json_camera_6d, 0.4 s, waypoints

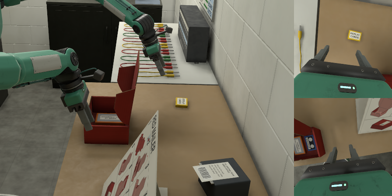R -177 75 1225, 31 86 41, 1 43 -90, 40. L 66 -128 1726, 40 84 38, -5 43 -90, 90. Base. Camera 773, 4 -90 -44
{"right": {"position": [-0.177, 0.075, 1.225], "rotation": [0.951, -0.283, -0.124, 0.010, 0.430, -0.903], "gripper": 0.040}, "left": {"position": [0.066, -0.128, 1.726], "rotation": [0.917, -0.338, -0.212, -0.048, 0.433, -0.900], "gripper": 0.090}, "base": [0.000, 0.000, 0.000]}

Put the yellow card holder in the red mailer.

{"right": {"position": [-0.177, 0.076, 1.225], "rotation": [0.951, -0.283, -0.124, 0.010, 0.430, -0.903], "gripper": 0.040}, "left": {"position": [0.150, -0.037, 1.698], "rotation": [0.883, -0.385, -0.268, -0.079, 0.440, -0.894], "gripper": 0.110}, "base": [0.000, 0.000, 0.000]}
